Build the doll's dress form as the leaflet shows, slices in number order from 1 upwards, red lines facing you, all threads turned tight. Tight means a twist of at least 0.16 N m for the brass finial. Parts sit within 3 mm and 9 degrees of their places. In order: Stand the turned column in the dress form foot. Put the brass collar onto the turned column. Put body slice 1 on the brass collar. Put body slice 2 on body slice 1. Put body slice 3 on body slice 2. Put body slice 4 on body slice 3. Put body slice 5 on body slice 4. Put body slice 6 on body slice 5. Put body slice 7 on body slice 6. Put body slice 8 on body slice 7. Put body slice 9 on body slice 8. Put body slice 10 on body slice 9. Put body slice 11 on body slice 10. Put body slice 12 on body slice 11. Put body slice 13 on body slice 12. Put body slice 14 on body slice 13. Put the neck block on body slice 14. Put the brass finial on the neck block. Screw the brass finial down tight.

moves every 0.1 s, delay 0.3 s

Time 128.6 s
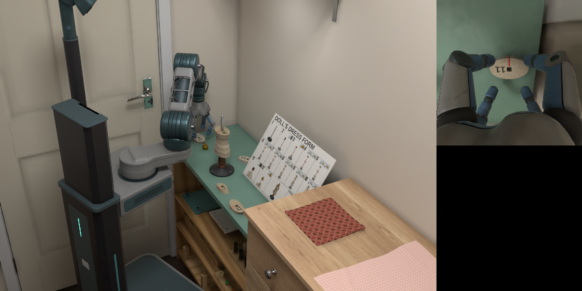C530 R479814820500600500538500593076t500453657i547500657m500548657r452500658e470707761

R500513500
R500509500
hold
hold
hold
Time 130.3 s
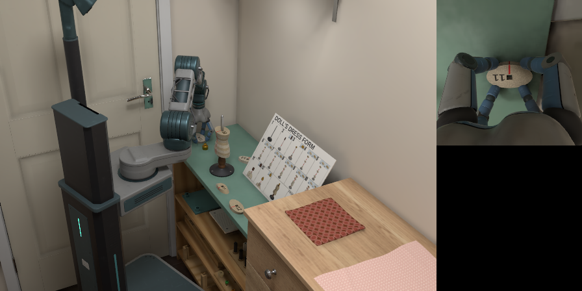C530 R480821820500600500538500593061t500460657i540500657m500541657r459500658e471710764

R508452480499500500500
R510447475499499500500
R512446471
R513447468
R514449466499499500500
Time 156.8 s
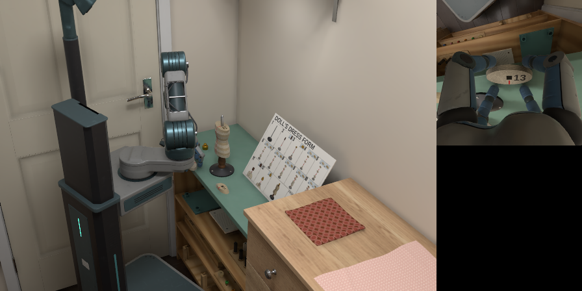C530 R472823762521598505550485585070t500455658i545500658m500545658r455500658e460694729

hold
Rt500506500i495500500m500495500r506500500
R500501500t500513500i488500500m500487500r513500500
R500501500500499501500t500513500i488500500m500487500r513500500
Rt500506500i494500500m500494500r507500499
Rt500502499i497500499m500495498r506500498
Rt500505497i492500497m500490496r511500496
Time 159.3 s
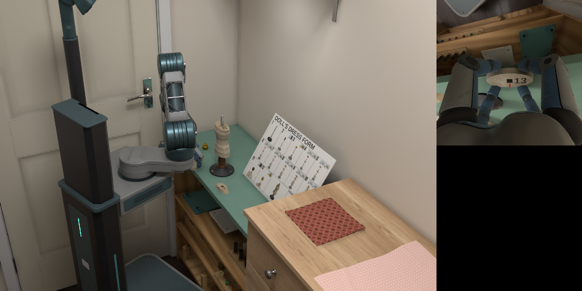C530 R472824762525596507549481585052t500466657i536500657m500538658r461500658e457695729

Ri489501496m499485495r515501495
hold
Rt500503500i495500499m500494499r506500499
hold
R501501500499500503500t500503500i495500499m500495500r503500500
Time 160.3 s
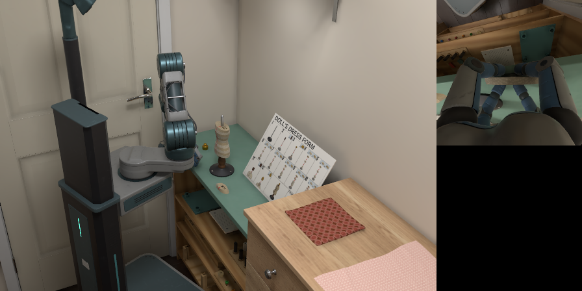C530 R472824762522597506549484585026t500477655i524500654m500522654r478500654e459695729

R501497500498500511500i503500502
R501497500498500511500t500496501i503500502m500504502r497500502
R502497503498500508500t500496501r497500501
R505498506499500505500i502500501m500503501r497500501
R506500509t500498501m500503501
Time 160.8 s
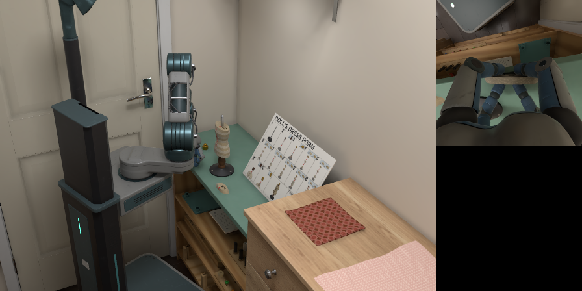C530 R472822762504600501551497586031t500475656i526500656m500525655r475500656e467694727

R507501510
R507500510i502500500
R506500510t500498500i503500501m500503501r497500501
R506500510
R507500510
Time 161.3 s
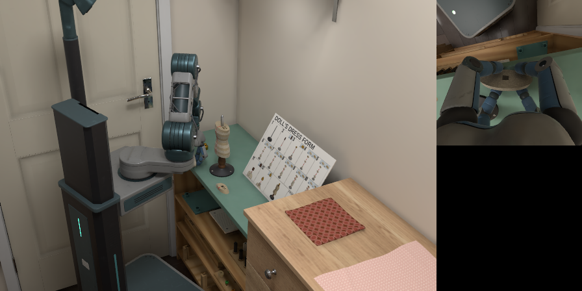C530 R475822766499600500551500586038t500471657i528500657m500528657r472500657e471695729

R507500510
R507500510
R505500508
hold
hold
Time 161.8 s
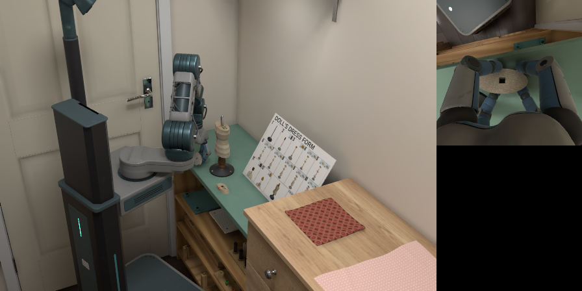C530 R479822772500600500551500586042t500469657i530500658m500530657r470500657e472697732

hold
R501500499t500504500i495500500m500495500r505500500
R501500498
R501500497t500504500i494500500m500495500r505500500
R500500496t500504500m500496500r504500500
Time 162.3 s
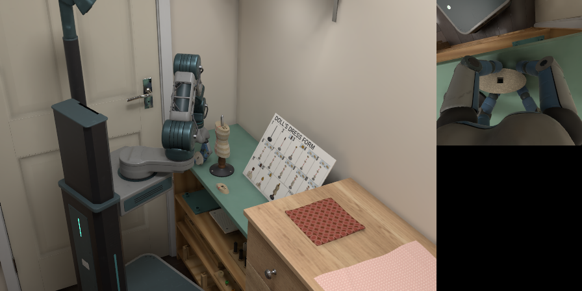C530 R479822772500600500551500586040t500470657i529500658m500529657r471500657e473697732

R501500496t500502499i495500498m500496498r504500498
R501500497t500505498i491500496m500491496r509500496
R501500497t500508497i487500495m500488495r512500495
R500500497i490500496
R500497498t500504499
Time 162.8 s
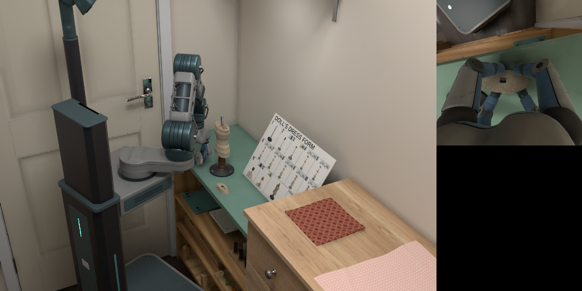C530 R480822771500600500551500586026t500476656i521500656m500522656r479500656e473697731

R500495500
R500493500t500502499r505500498
R500494500t500501499i494500497m500495498r504500498
R500496500i496500498m500496499r502500499
Rt500501500
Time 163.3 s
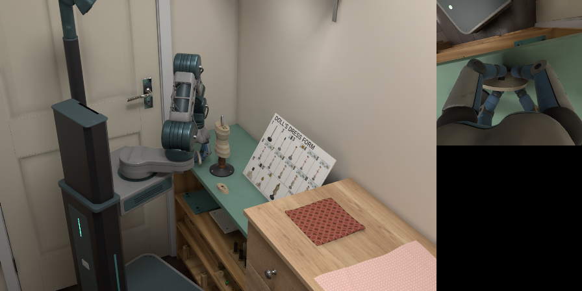C530 R480820770500600500551500586019t500480656i518500656m500518655r483500655e473695729

Ri494500497m500494498r504500499
Rt500503499i492500496m500493497r505500498
Rt500502499i493500497m500495497r504500498
R500500501501499497500t500500499i496500498m500497498r502500499
R500501504503497492500t500499500i498500499m500499499r501500500
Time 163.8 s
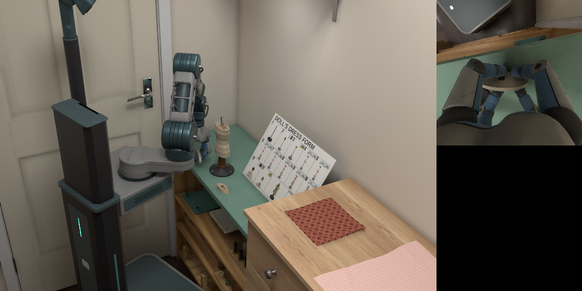C530 R480819770500600500551500586020t500479656i518500656m500518655r483500655e473695729

R500501505505496489500i497500498m500498499
R500501505505496487500t500503499i493500497m500494497r505500498
R501501505505496487500i492500496m500493497r506500497
R500501506505495487500
R500502506505495487500t500503499
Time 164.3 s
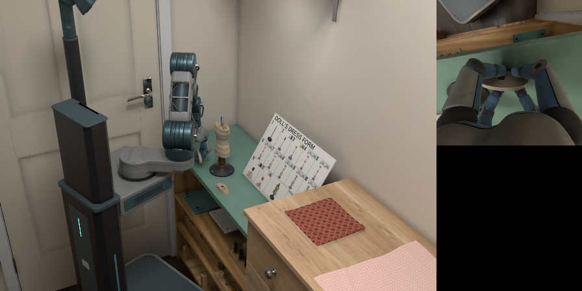C530 R480820772513599506546488588021t500479656i519500655m500519655r482500655e467694729

R500502505505496487500
R500501506505496487500e479509508
R500501505504496486500m501494498r504500498
R501501505504496486500t500502499i493500497m501495498
R501502506504496486500i494500497m501495498
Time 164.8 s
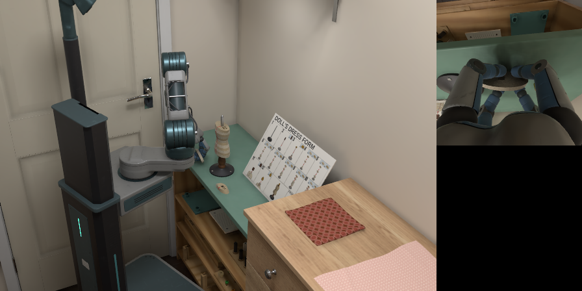C530 R481820775534592517534471589020t500479655i518500655m500518655r483500655e458696733

R500502505503497489500m501495498r503500498
Rt500501500m501495498
Rm501495498r504500498
R501500500t500502499i493500497m501494497r505500498
Rm501494497
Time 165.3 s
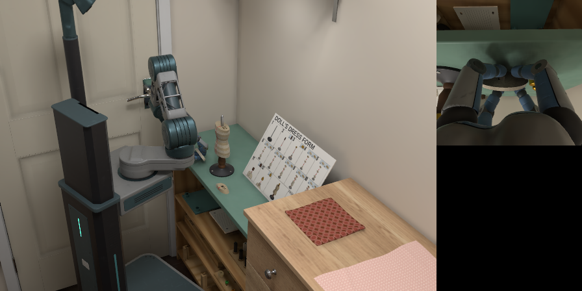C530 R482820778550583524522461589020t500480655i518500655m500518655r483500655e448701738

Ri495500498m501496498r503500499
Rt500501500i498500499m500499499r501500499
R500499500t500499500i501500500m500501500r499500500
Rt500496500i503500500m500503500r497500500
Rt500494500i505500500m500505500r495500500
Rt500481501i521500500m500520501r479500501
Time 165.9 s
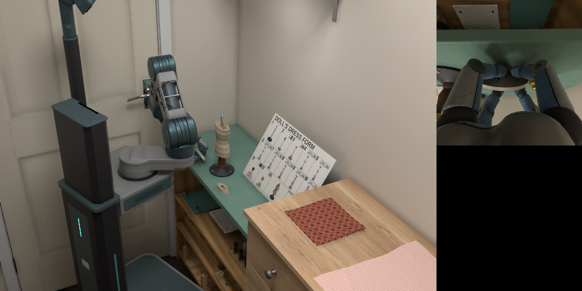C530 R482820778550583524523461589021t500479655i519500656m500519655r482500655e448701738

Rt500469502i529500501m500529502r471500502
Rt500464501i530500501
Rt500466501i527500502r486500501
Rt500470500i524500501
Rt500472501i522500501
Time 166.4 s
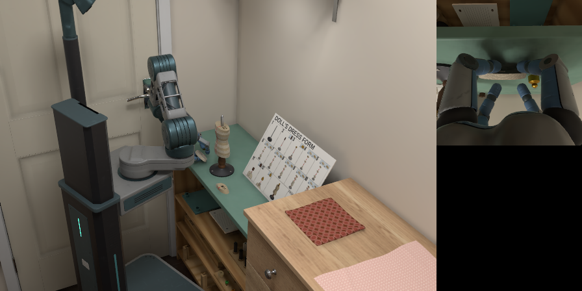C530 R482819778551583524522460589066t500461654i539500655m500545657r456500657e448700737

Rt500474501i521500501
Rt500475502i520500502r499500500
R498509495499500502500t500484503i513500503
R496508494499500503500t500498503i499500502m500494499r506500499
R496508495498500504500t500506501i489500500m500487498r513500498
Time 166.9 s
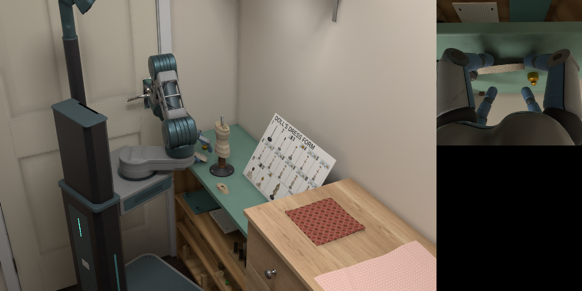C530 R482818779550583524522460589081t500450654i549500655m500550657r450500657e449699737

R496508496498500504500t500510500i483500498m500483497r517500497
R498505499498500504500t500504500i492500499m500492498r508500498
R498503501499500504500t500497502i503500501m500504501r496500501
R499501500499500504500t500491503i512500503m500512503r488500503
R498501500499500504500t500487502i513500502m500513502r487500502
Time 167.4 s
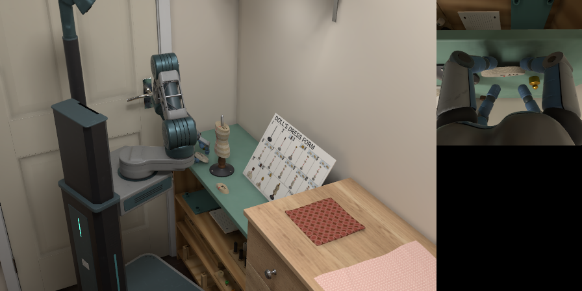C530 R481819777545587521525466591057t500460655i536500655m500536655r464500655e452698735

R498502499498500505500t500486502i512500501m500509501r491500501
R498502499498500505500t500487501i511500501
R498503498498500504500t500488501i510500501
R498503498498500504500t500489501i509500501
R498503498498500505500t500491502
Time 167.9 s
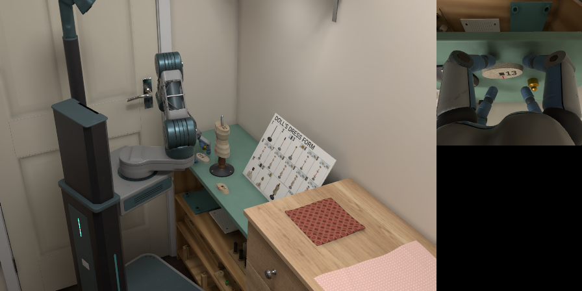C530 R480818777538591518527470592079t500452657i548500657m500550657r451500657e455696733

R499503498498500505500
R498503498498500504500t500501500i496500500m500496499r504500499
R498503498499500504500t500507498i486500498m500489498r511500498
R498503499499500504500t500513497i479500496m500482496r518500496
R499502500499501504500t500512498m500486497r514500497
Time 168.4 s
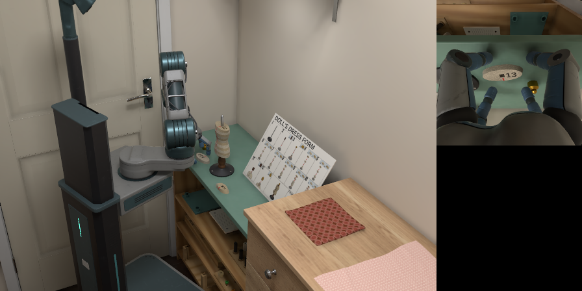C530 R479818776531594514529476593084t500447658i553500657m500550657r451500657e459695732

R499501500498500504500t500495502i509500502m500510502r490500502
R499500499498500504500t500491502
hold
hold
Ri502500500
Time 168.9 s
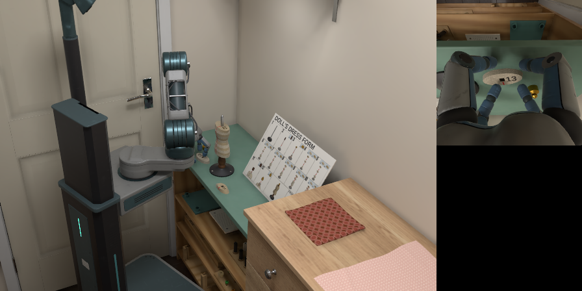C530 R478819776524596512531481593074t500452657i545500657m500545657r455500657e461695732

hold
Rr499500500
R502500500499498501500t500505500i495500500m500495500r505500500
R507501499498495502500
R511501499497494502500t500505500i495500500m500495500r505500500
R511501498497493502500t500501500i499500500m500499500r501500500
R510501498497492503500t500508498i488500497m500488497r512500497
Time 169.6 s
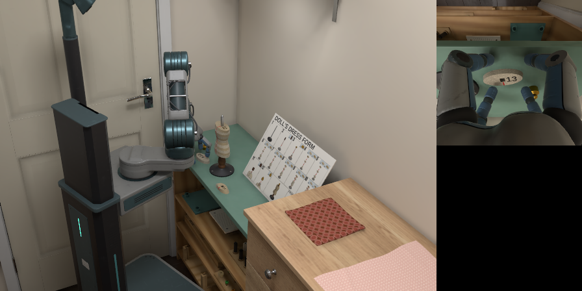C530 R479819776522597511528483594075t500453657i547500658m500547657r453500658e463694732

R511501498497492503500t500503500i497500500m500497500r503500500
R510501499497494505500t500508498i487500497m500488497r512500497
R505502500496497508500t500498501i503500501m500503501r497500501
R502504501494500510500
R501505501494500511500m500506502
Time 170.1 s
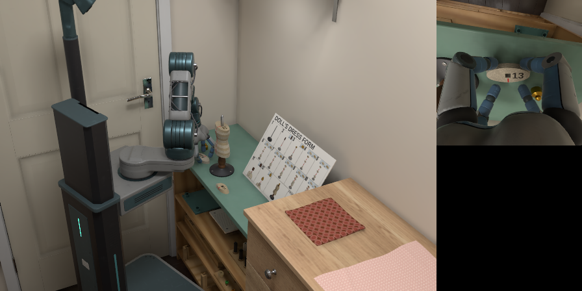C530 R485820775515599508517490598059t500460656i539500656m500539656r461500656e469695731

R499503500496501509500
R494501496498503505500
R488500494500505502500
R484500492500505500500
R483500490500506500500
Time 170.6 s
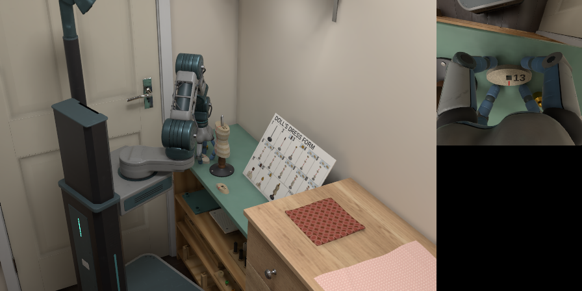C530 R484822774500600500519500598066t500458657i542500657m500542658r458500657e475697734

R482500490500506500500
R483500491500506500500
R485500492500505500500
R488501494500504500500
R491500496500503500500
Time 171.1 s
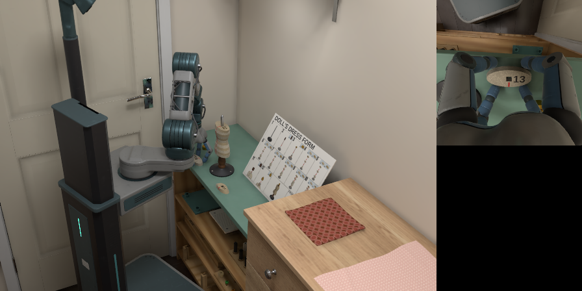C530 R475822770500600500529500596066t500458657i542500657m500542658r458500657e470695732

R495501497501502498500e495501497
R497503498503500493500e488501498
R497504498505500490500
R497504499505500488500
R498504499505500489500
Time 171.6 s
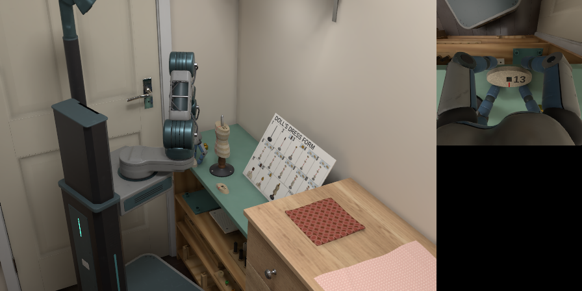C530 R471822768505600502533496594066t500458657i542500657m500542658r458500657e466694730

R499504500504500492500
R500503500502500495500
hold
R500501500
hold
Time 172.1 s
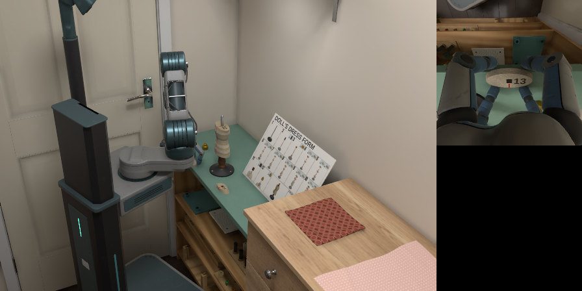C530 R471824767521597510532483593066t500457657i542500657m500542657r458500657e458695732

hold
Rt500512500i488500500m500488500r511500500
R500501500500499500500
Rt500501500i498500500m500497500r502500500
Rt500501498i496500498m500493497r506500498
Rt500503498i494500497m500491496r508500497
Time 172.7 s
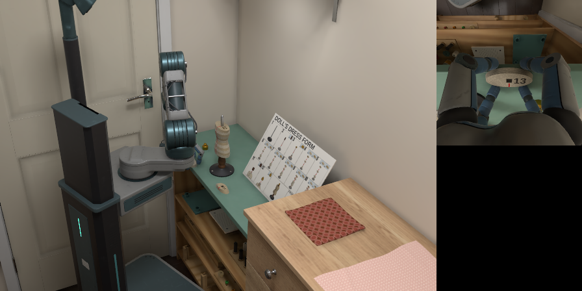C530 R471823768522597511531483593056t500464658i536500658m500540659r462500658e458694732

R500502499499500501500
hold
Rm500492498r507500498
hold
hold
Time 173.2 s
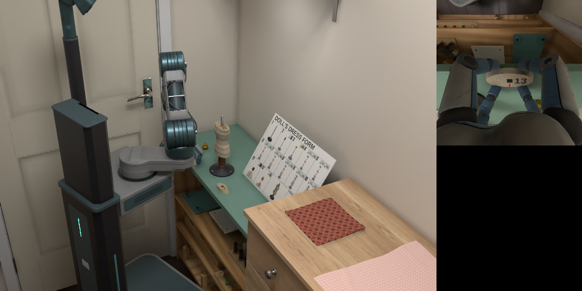C530 R471824767522597511531483594056t500464657i536500657m500539657r462500657e458695732

hold
R499492500
R499481500499501501500
R501468500500509501500
R502461499500519500500
R503455500500530500500
R503451501500539500500
R504451500499544500500
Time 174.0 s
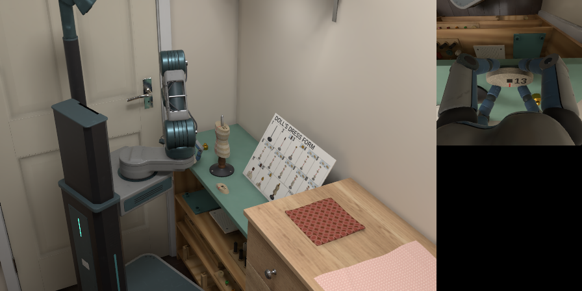C530 R471814767522597509539483591056t500464657i536500657m500539657r462500657e460689722

R505453499499546500500
R505456499499547500500
R506458499499547500500
R507460499499547500500
R508462499499547499500
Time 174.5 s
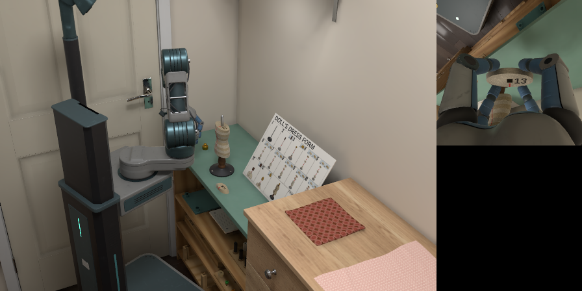C530 R473790766521597493589484543056t500464657i536500657m500539657r462500657e463684713

R508462498499547499500
R509462498499547500500
R511463496499547500500
R512465496499545500500e509504493
R510474496500534500500e509503492
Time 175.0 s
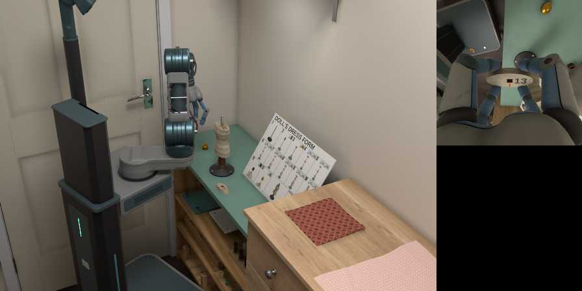C530 R476769765509597479591484463056t500464657i536500657m500539657r462500657e466684711

R509484496500521500500
R507490498500514500500
R507491498499512500500
R508491497500512500500
R507491498500512501500
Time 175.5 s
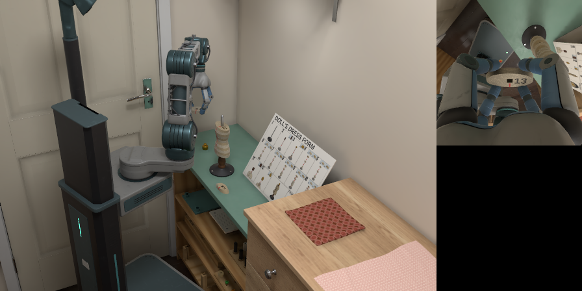C530 R480756763495597478555484418056t500464657i536500657m500539657r462500657e469684708

R506491498500512501500
R507491498499513500500
R511491495499516500500
R515492493499518500500
R515492493499518499500
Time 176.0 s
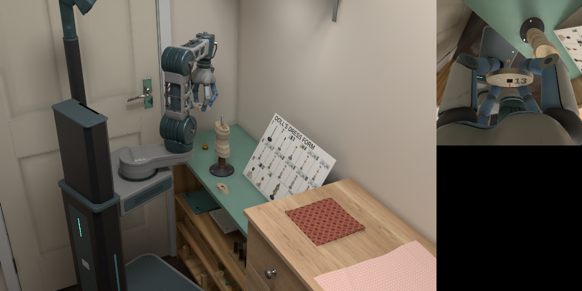C530 R484751762490597480536485408056t500464657i536500657m500539657r462500657e461682711

R516490493499518499500
R522493491500521499500
R532502488499529500500
R540509484499530500500
R537512485499522499500
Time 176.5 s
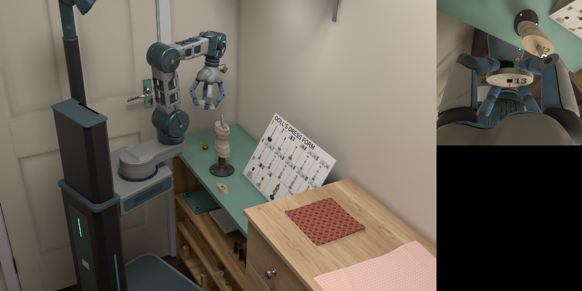C530 R491748759484597484505484401056t500464657i536500657m500539657r462500657e449683722

R525510491499512499500
R513505495500505499500
hold
hold
hold
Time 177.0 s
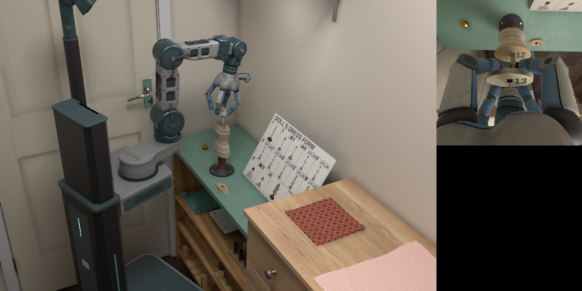C530 R507752752478597490469483407056t500464657i536500657m500539657r462500657e457683727

hold
hold
R500505500499499500500
R501510500499498501500
R501513499e505500500
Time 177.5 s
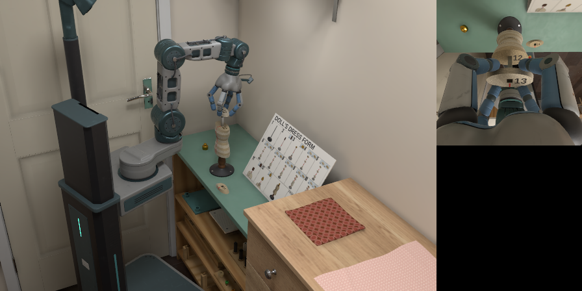C530 R507752752479597490468484407056t500464657i536500657m500539657r462500657e457683726

R500514500
R499514501
R500513500
R500513500
R499512500m499493498
